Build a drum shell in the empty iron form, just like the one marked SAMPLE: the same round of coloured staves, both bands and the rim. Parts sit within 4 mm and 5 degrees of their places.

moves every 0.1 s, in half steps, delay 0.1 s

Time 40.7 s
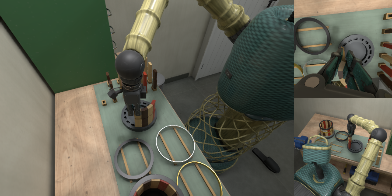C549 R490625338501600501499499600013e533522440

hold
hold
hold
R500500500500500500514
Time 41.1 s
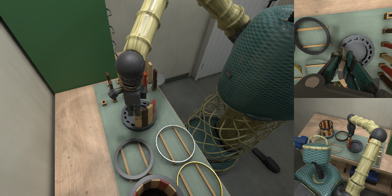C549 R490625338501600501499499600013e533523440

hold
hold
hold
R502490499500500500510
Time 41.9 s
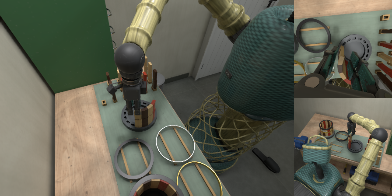C549 R490617339501600501497499600037e535520443

R513482585500422500500
R513496585500412500500
R516500581502408499500
R516502581502408499500
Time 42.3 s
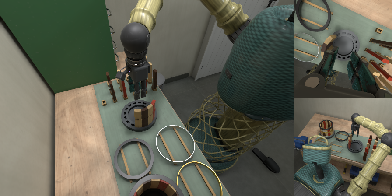C549 R493612356499600500446499584037e533520464

R515502584502408499500
R515502584501408497500
R515502584501408497500
R514504582502410499500
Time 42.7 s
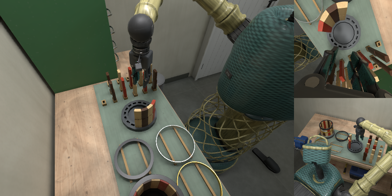C549 R496612374499600500405499530037e532528486

R516510581502414499500
R515516577502428499500
R511530561502456499500
R506532538502482499500
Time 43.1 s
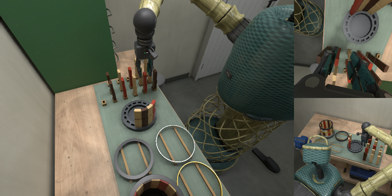C549 R500614391499600500405499468037e533536505

R504520514
R502506503
R502500499500500500500
hold
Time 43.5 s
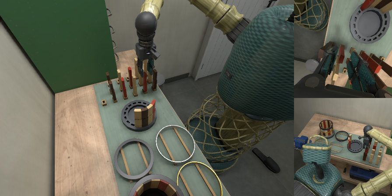C549 R501619396500600500408500461037e534539510

R500504500
R502514499
R503524498499500498492
R503530498
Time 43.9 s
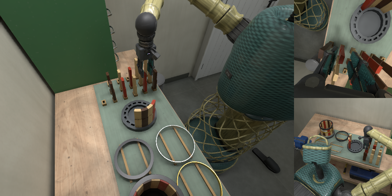C549 R501620396500600500408500461037e534540510

R502530499
R500520500
R500512500500500500478
hold
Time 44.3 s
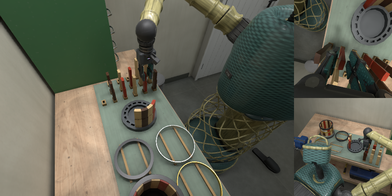C549 R501626396500600500408500461029e533542510

hold
hold
R502494499
R502474499
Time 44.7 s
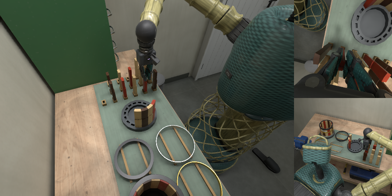C549 R501626396501600500408500461013e532543510

R499450494500506500500
R491430477500518500500
R483428459501534502500
R474450441501560502500
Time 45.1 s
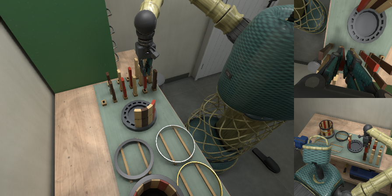C549 R500617394501600499406500466013e534538508

R471474431500582500500
R469490428500590500500
R469496428500590500500
R471498427499590503500
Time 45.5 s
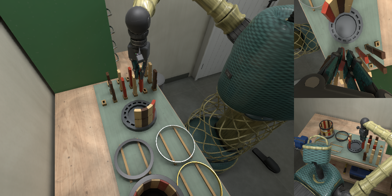C549 R493610379501600500404501529013e533529492

R469500428499590503500
R469498428498592501500
R469500428498592501500
R470500429501590502500
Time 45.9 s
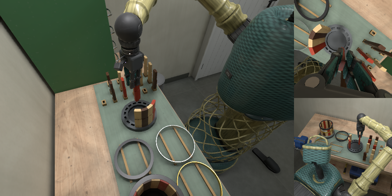C549 R486610363501600500444501583013e532523473

R471500427501590502500
R472500426499590503500
R474508429498586501500e514488406
R486524436498570501500
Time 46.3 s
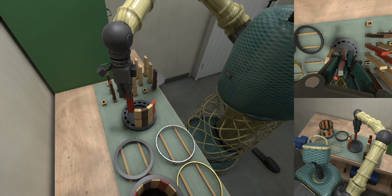C549 R480610348501600500508500600013e534519452

R498536450499550503500
R513542478501524502500
R520534502
R515518510497500499500
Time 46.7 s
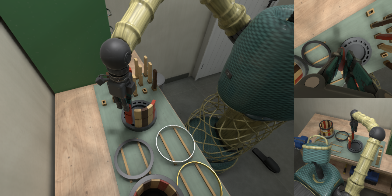C549 R480618339500600501538499593013e536519438

hold
R500500500500500500500
hold
R503500501
